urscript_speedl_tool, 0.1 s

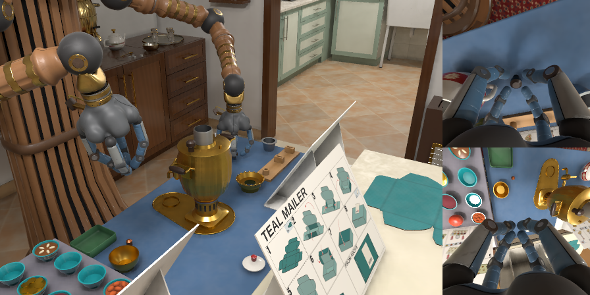R -232 463 854, 14 97 22, 97 -18 17, 13, tips 0 -16 179, 17 0 179, 0 17 179, -16 0 179. L 35 772 1505, 0 100 1, 7 -1 100, 42, tips 0 31 179, 31 0 179, 0 -30 179, -30 0 179. Base. Camera 1504, -1 45 89, 100 2 0

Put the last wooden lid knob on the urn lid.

speedl(in_tool([0.000, 0.000, 0.000, 0.00, 0.00, 0.00]), a=5) # right
rq_move(238) # right
set_thumb([0.000, 0.000, 0.000]) # right
set_index([0.000, 0.000, 0.000]) # right
set_middle([0.000, 0.000, 0.000]) # right
set_ring([0.000, 0.000, 0.000]) # right
speedl(in_tool([0.000, 0.000, 0.000, 0.00, 0.00, 0.00]), a=5) # left
rq_move(212) # left
set_thumb([0.000, -0.025, 0.000]) # left
set_index([-0.026, 0.000, 0.000]) # left
set_middle([0.000, 0.026, 0.000]) # left
set_ring([0.020, 0.000, 0.000]) # left
set_base([0.000, 0.000, 0.00])
